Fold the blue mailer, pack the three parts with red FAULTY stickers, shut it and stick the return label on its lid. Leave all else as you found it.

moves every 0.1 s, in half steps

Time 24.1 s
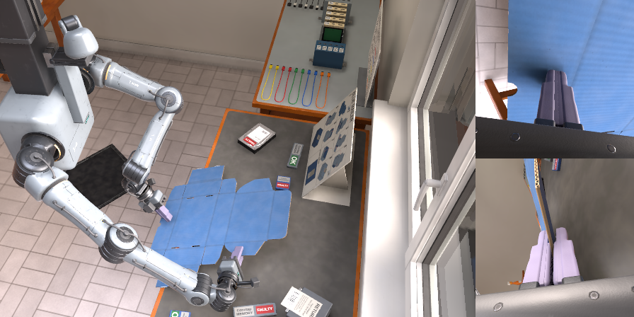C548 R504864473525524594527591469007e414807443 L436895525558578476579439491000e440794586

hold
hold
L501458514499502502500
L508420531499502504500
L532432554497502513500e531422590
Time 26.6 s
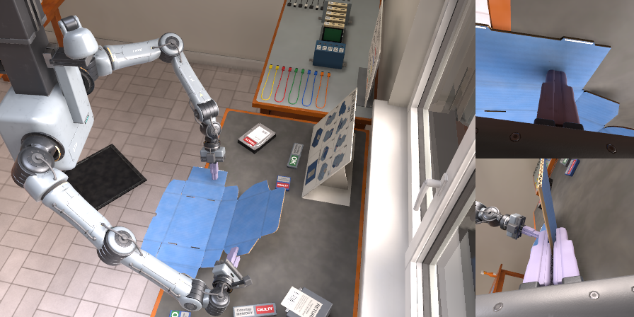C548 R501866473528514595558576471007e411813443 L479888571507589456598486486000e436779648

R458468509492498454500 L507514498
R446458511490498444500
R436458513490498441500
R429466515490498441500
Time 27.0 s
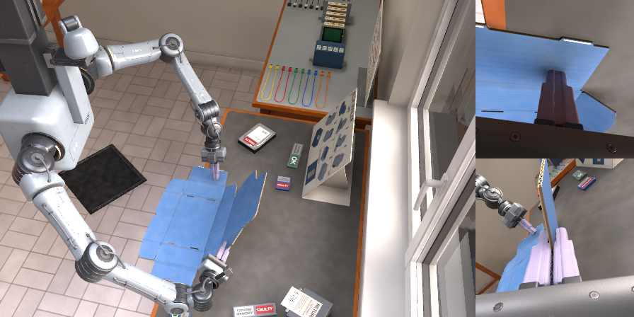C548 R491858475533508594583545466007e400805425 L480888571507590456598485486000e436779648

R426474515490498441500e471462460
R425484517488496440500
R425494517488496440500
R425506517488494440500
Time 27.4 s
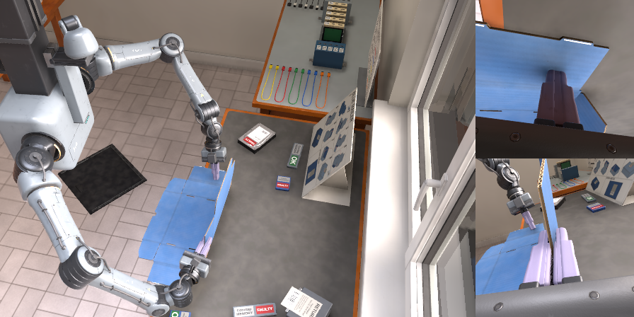C548 R475854477535500594594501465007e393798417 L480888571507590456598485486000e436779647

R425514517487488441500
R430522517483482446500
R439528516481478449500
R450530515483480462500e502502501
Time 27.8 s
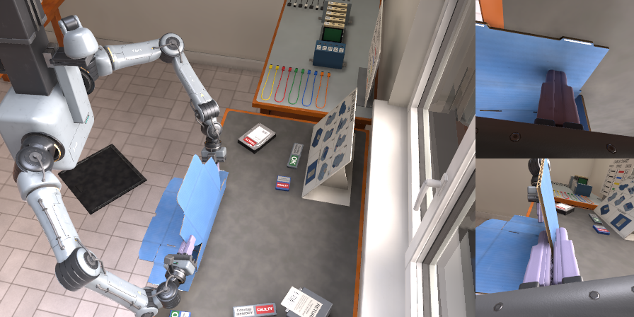C548 R461856480525497597587457476007e392799417 L480888571507590456598485486000e436779647

R461532511487482475500e498498499
R465532510487484484500e498500499 Le502504494
R469536508488484487500e504494501
R472538508486486488500e509492502
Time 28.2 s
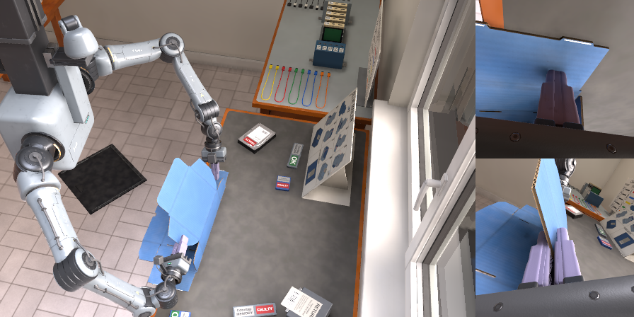C548 R454859481516500599578438487009e391798416 L480888571507590456598485486000e436779647

R474538506484486488500e511490502
R474538506484488488500
R476540506484490488500
R478540505487492491500
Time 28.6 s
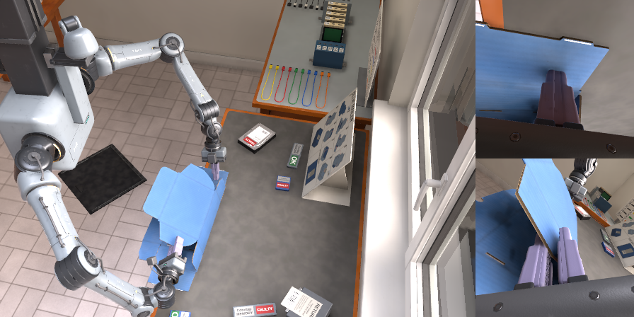C548 R449864482511506599567426497014e393795416 L480888571507590456598485486000e436779647

R482538503491494495500
R489532501492496501500
hold
R515498495499502523500
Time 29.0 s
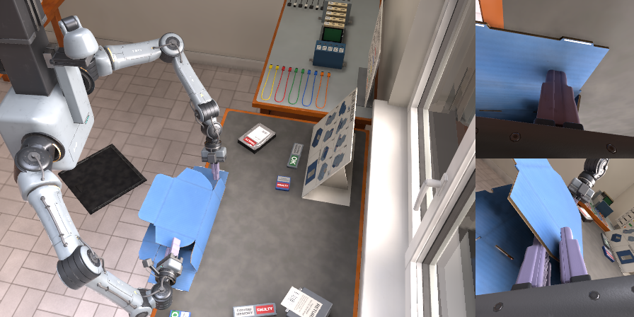C548 R446868483510508599561421500016e394796417 L480888571508590456598485486000e436779647

R533474492507506541500
R548462491515514553500
R558464491520520559500
R564470489522524564500
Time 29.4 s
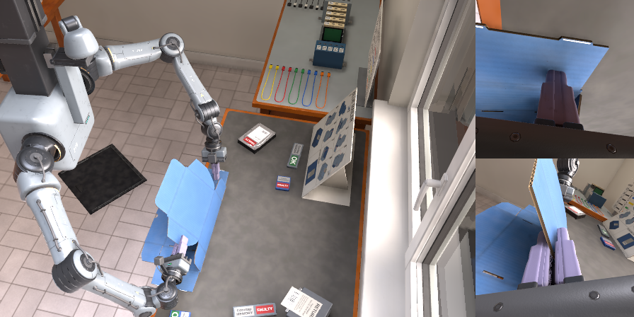C548 R456859481517498598582445485008e389800415 L481888571508590456598485486000e436779647

R570476489521526568500
R577482490517522572500
R584488488513514577500
R590500488513506580500
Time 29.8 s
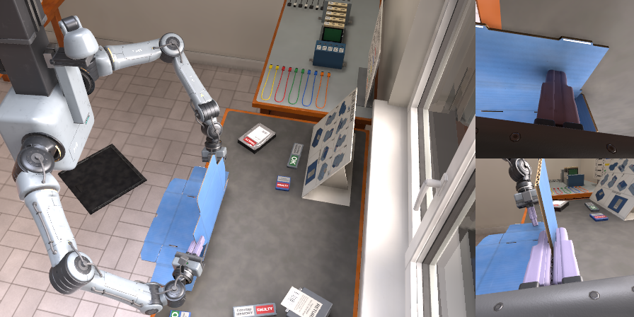C548 R473854478533499594594494467007e389800415 L481888571508590456598484486000e436779647

R590512488514502578540
R563514491510502556540
R525506498505502525540
R504502501502502507540
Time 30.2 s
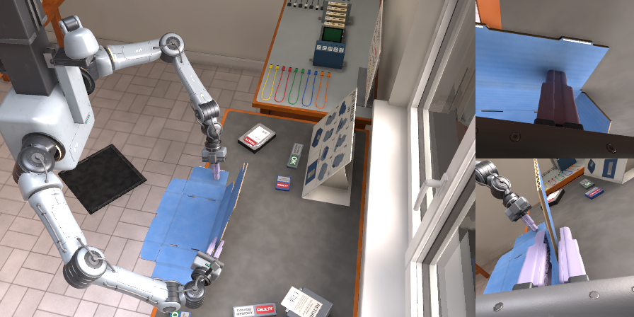C548 R486856476533506594588533467022e395803420 L481888571508589456598484486000e436779647

R500502497502502501538
R500502497500500500500
R498502499
hold
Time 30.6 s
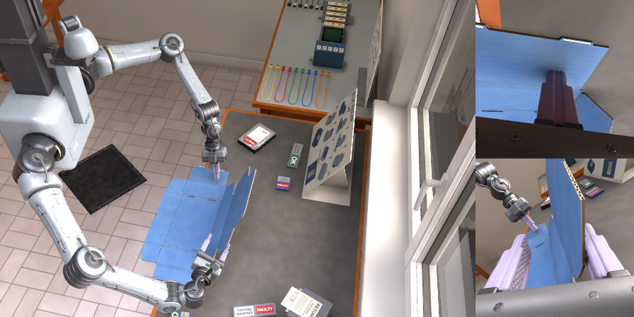C548 R486856476533506594588533467060e395803420 L481888571508589456598484486000e436779647

hold
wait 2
R496500507512498526500 L497516500
R494500516522496551500 L497518500
R499506520524492555500
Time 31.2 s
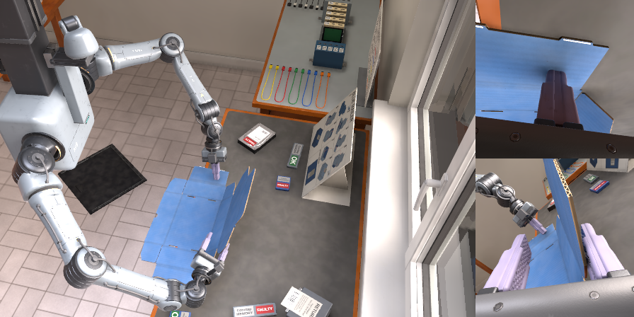C548 R486856478531504595581552472060e395804421 L481888571508589456598484486000e436779647

R506510521521490552500
R507510522516490548500
R503508521515492544500
R497506519513496540500
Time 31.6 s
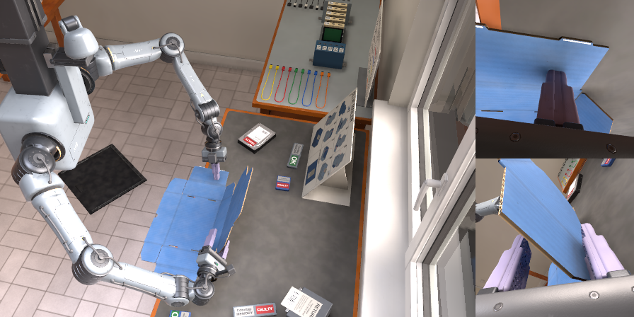C548 R487858483523500597557581486060e398809426 L481888571508589456598484486000e436779647

R493504518508498533500
R484500515505498522500
R475496510502500507500
R461492509498500487500
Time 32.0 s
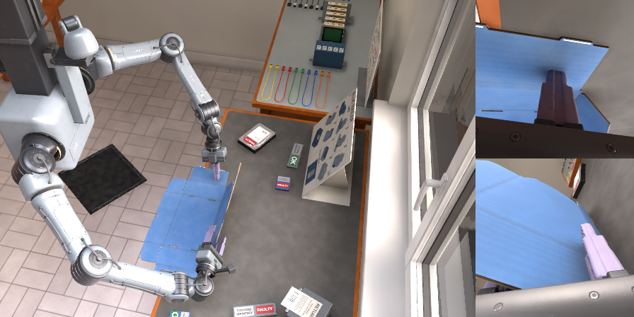C548 R484857486522500597543590491060e396809424 L481888571508589456598485486000e436779647

R450492509492500469500
R444494510490500457500
R441498510488500450500
R440504512488500450500
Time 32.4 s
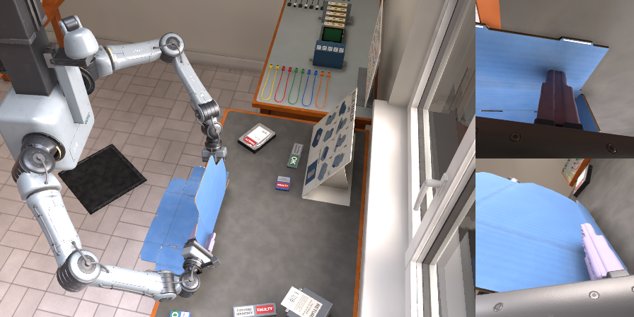C548 R473856489523500597567572484060e390803417 L481888571508589456598484486000e436779647

R443508511489500451500
R444514510489498454500
R446518511490498457500
R450522509490500460500
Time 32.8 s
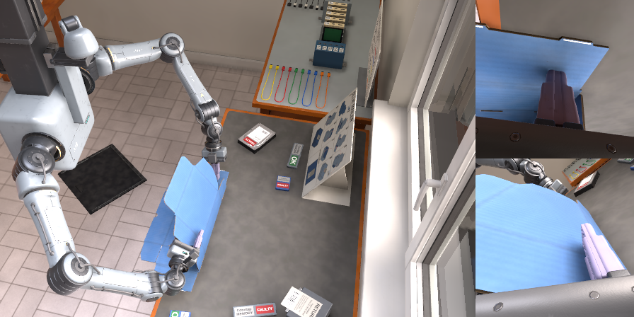C548 R461859492523500597588542479060e386800414 L481888571508589456598484486000e436779647

R452526509492500464500e497496497
R457528508492500469500
R459530507492498475500
R465530507494498482500
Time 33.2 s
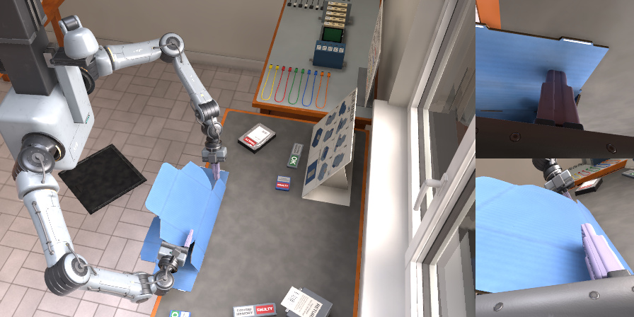C548 R452864494523500597596517477060e385800413 L481888571508589456598484486000e436779647

R472528505498498487500
R476528503498498493500
R479528503498500496500
R485526503498500499500
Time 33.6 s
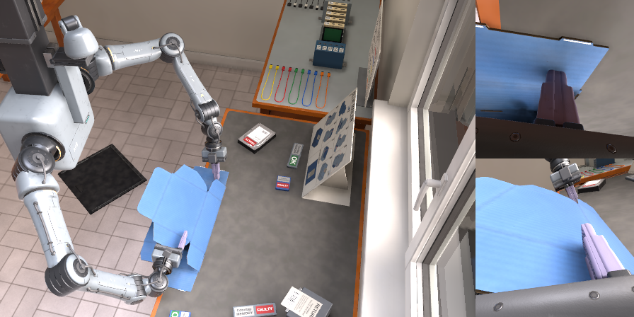C548 R446869495523499597597506477060e384802414 L481888571508589456598484486000e436779647

R486526501499500502500
R487526502499498504500
R487526502
hold
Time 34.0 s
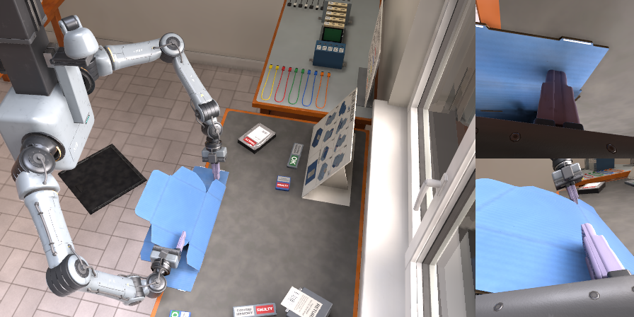C548 R445870495523498597597500477060e384804415 L481888571508589456598485486000e436779647

hold
R492520501
hold
R492518501500498516500
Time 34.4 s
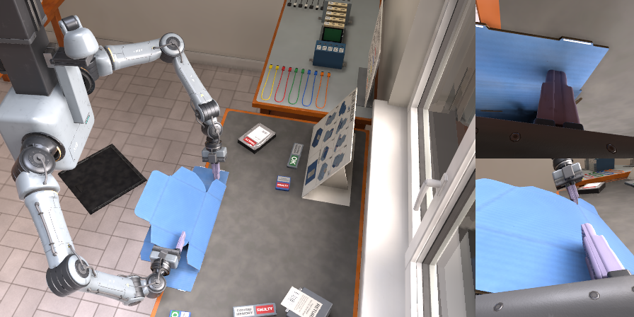C548 R445871495523498597597499477060e384804415 L481888571508589456598485486000e436779647

hold
hold
hold
hold
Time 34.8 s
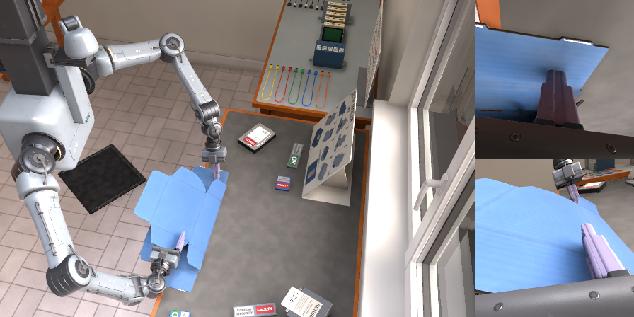C548 R445871495523498597597500477060e384804415 L481888571508589456598485486000e436779647

R494516500
hold
hold
hold
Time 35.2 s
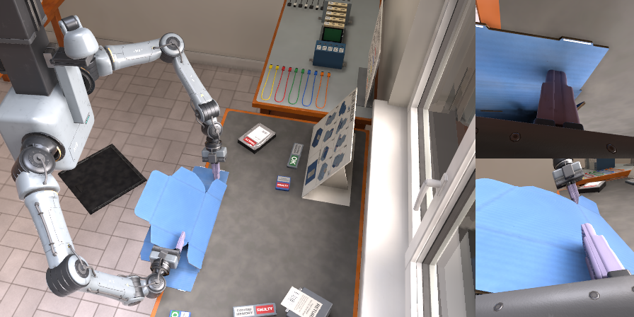C548 R445871495523499597597500477060e384804415 L481888571508589456598485486000e436779647

hold
hold
hold
hold
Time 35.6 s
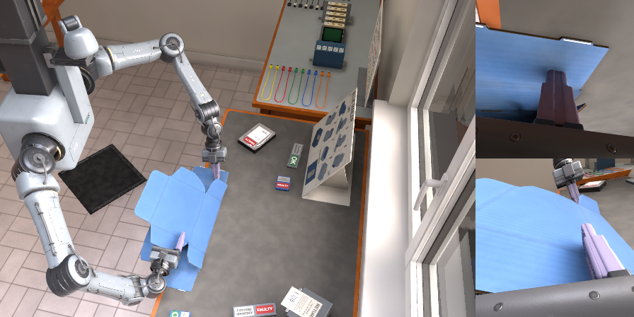C548 R444871495523499597597501477060e384804415 L481888571508589456598485486000e436779647

hold
hold
hold
hold
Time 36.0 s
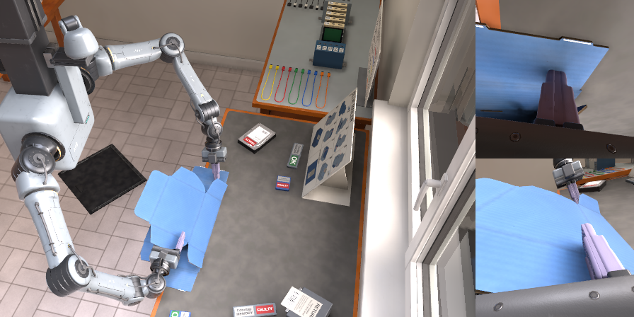C548 R444871495523499597597501477060e384804415 L481888571508589456598485486000e436779647

hold
hold
hold
hold
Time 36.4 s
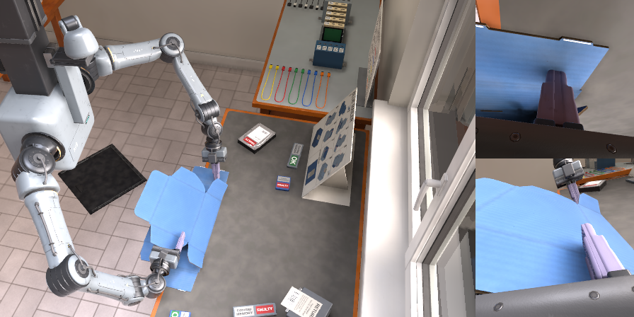C548 R444871495523499597597501477060e384804415 L481888571508589456598484486000e436779647

R510494498503498527500
R524474494508500543500
R538462490511500557500
R547458488514498567500
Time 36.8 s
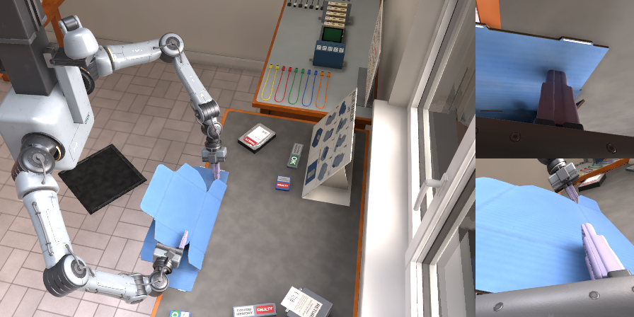C548 R449866494523499597594525478061e384801413 L481888571508589456598484486000e436779647

R554460486515500571500
R558464484515500568500
R561472484515500566500
R564478484513500564500
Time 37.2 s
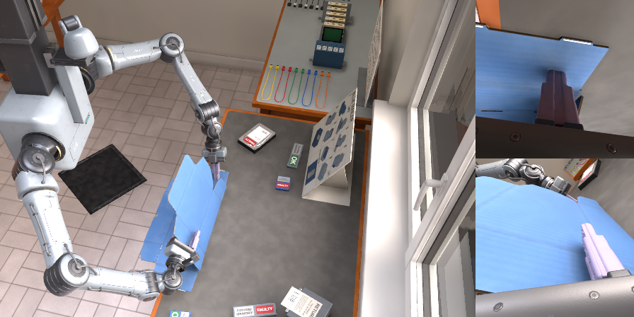C548 R461858491523500597571568484060e385800413 L481888571508589456598484486000e436779647

R565486482513500564500
R567492484513500561500
R564498484514502557500
R561504484512502553500
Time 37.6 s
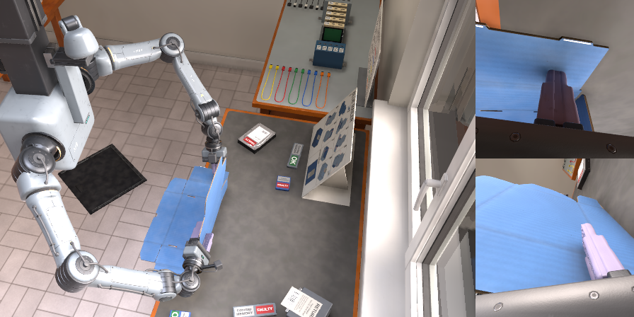C548 R476855488523500597535593492060e390805418 L481888571508589456598484486000e436779647

R554508486511500546500
R546510487508500533500
R527506487500500497500
R509500487490502460500
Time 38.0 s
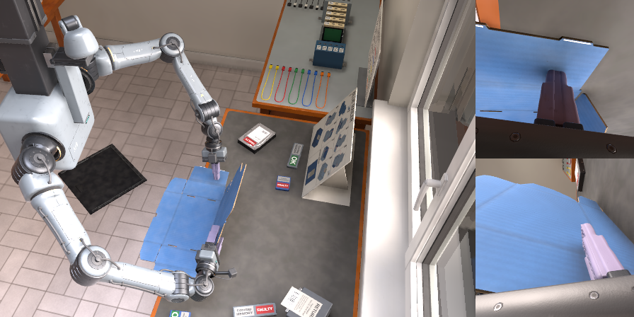C548 R485857485522500598517598496060e397809425 L481888571508589456598484486000e436779647

R497496485486502440500
R491496479484500433500
R492498475481502431500
R492500472479506429500
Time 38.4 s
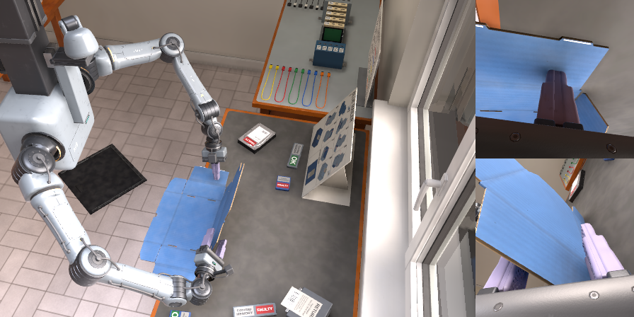C548 R485856481524501597561577484060e397807424 L481888571508589456598484486000e436779647

R491500471479508429500
R491500474481506436500
R493500484487504463500
R498500493495502488500
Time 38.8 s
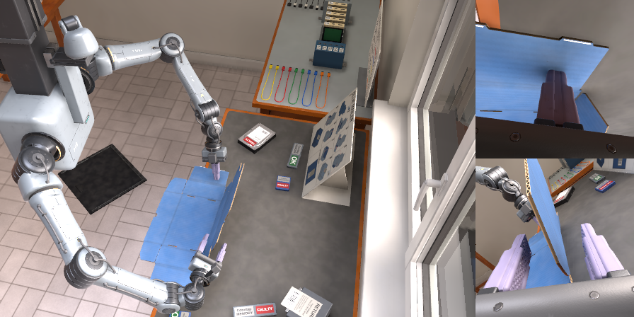C548 R483856476529503596587541473060e395805421 L481888571508589456598484486000e436779647

R498500499
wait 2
R498502499
hold
R498504499
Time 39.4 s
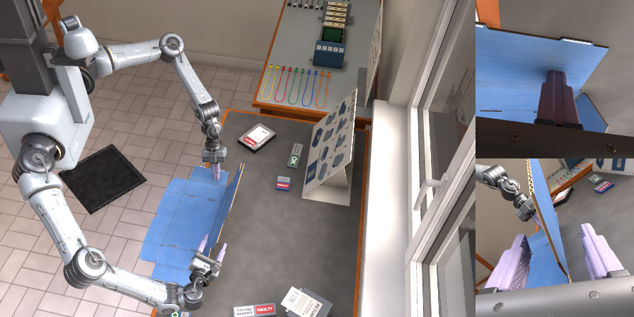C548 R483856476529503596587540472060e395805421 L481888571508589456598484486000e436779647

hold
hold
hold
R487498463 L496502499
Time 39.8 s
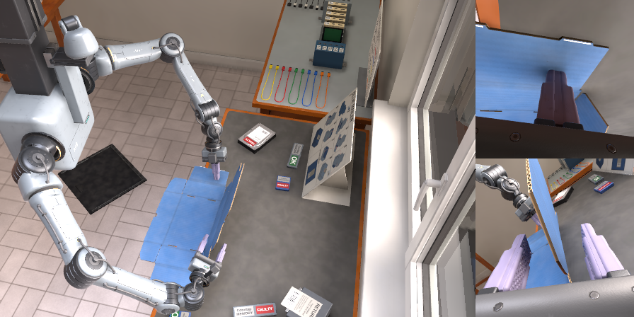C548 R483857476529503596587541472060e395805421 L481888571508589456598484486000e436779647

R478498431 L496486499
R474498432501508508500 L494474498
R475496455501516517500 L494468498500500497500
R480496480502528528500 L490474494501500496500
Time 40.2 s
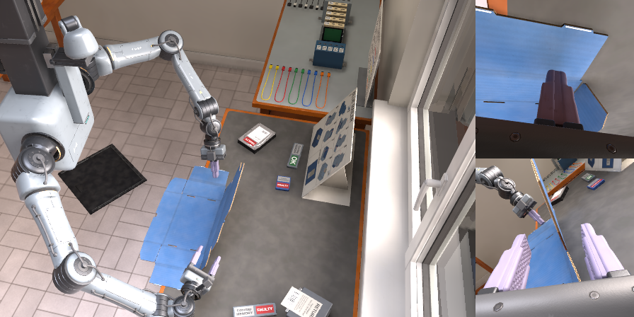C548 R478856463534505594583546467060e387803415 L480883571509589456598484486000e435776649

R481498497501538538500e448432450 L481482489502498494500
R476498506502542544500 L470490482502498491500e498488506
R475500508503542545500 L463496479503498487500
R474502509503542545500 L461500477503498487500
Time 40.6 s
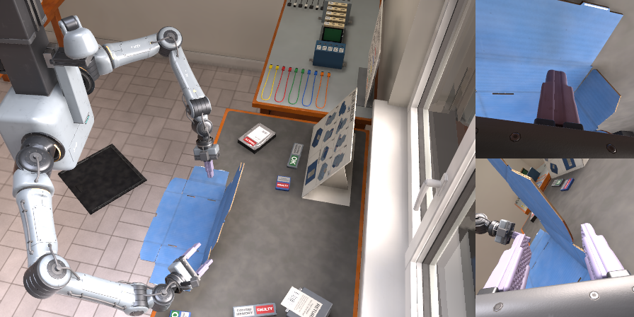C548 R473855464558518580551569448060e374789406 L474880567516590458596477487000e434774651

R475500508502542544500 L459502478503498487500
R475500508502542544500 L458502475503498487500
R474500506502542544500 L458504475505498485500
R474500506502542544500 L460504476505500485500
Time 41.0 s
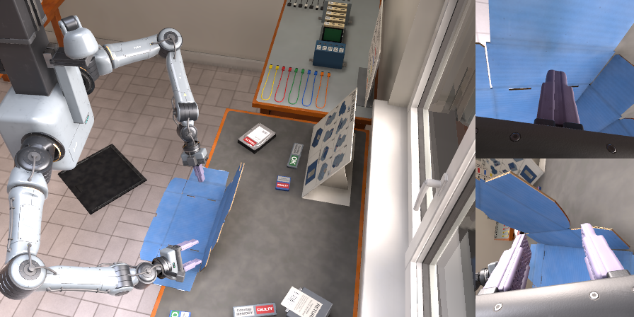C548 R467855466571538559507580440060e362781402 L465881562525589461594468488000e435776650

R475500508502542544500 L459502478503498487500
R478502516502542544500 L460502476503498487500e510510479
R482504527503542545460 L458502475505498485500e515508471
R489506538502542547460 L458502475505498485500
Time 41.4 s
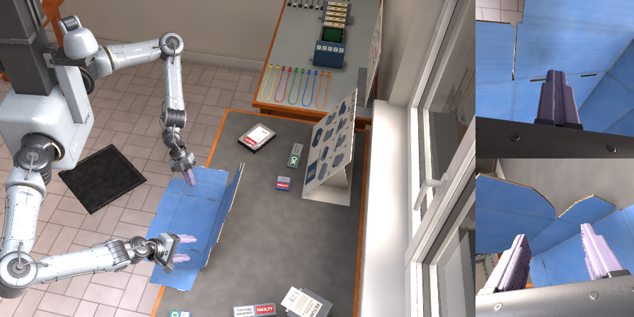C548 R462856469570562537461576447060e361779401 L456881557535587464590458488000e437778646

R494506547502542547460 L457502476503498487500
R502506559502542544500 L459502478503498487500
R507508569502542544460e650490553 L460502476505498485500
R513508580502542547470e670482578 L460502476505498485500
